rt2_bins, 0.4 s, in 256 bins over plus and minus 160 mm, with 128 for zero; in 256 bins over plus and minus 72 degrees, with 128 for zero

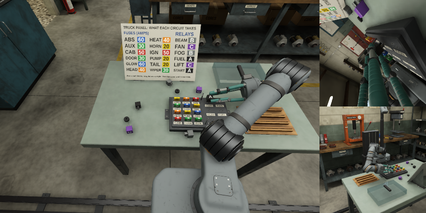R 499 -73 83, -1 96 -29, 1 -29 -96, 32. Base. Head 2 54. Camera 14 171 645, 59 2 -81, 3 -100 0

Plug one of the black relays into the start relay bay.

0 128 128 122 128 128 127 209 128 128 128 128 128
